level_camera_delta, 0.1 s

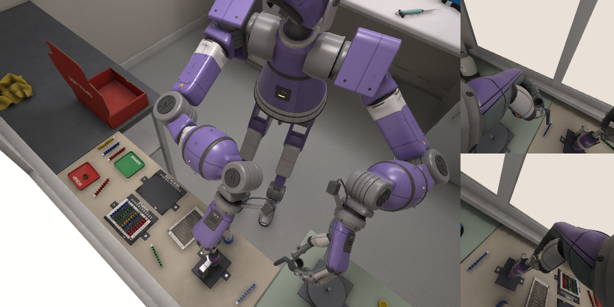R -14 728 201, -1 100 -4, -68 -3 -74, 5, tips 16 33 124, 16 62 125, 6 44 65, -10 42 57. L 180 659 145, -65 75 -7, -10 0 99, 20, tips 15 -29 125, 20 -65 125, 4 -64 125, -12 -60 122. Base. Camera 1737, 3 83 55, 100 -4 0

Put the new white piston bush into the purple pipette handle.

R500508500500500500495t500506498i500495498m500500500r500500500 L500500500500500500485t501490498i500506498m500503499r500500500
